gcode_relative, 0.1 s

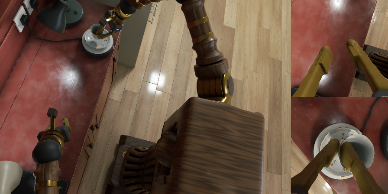R 510 -476 128, 49 28 -83, 63 -77 11, 3. L 520 -19 208, 20 -53 -82, -86 -49 11, 26. Camera 318 124 1037, -8 -37 -93, -96 -22 17

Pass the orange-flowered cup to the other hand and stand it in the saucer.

T1 G91 G1 X0.0 Y0.0 Z0.0 A0.0 B0.0 C0.0 S0.0
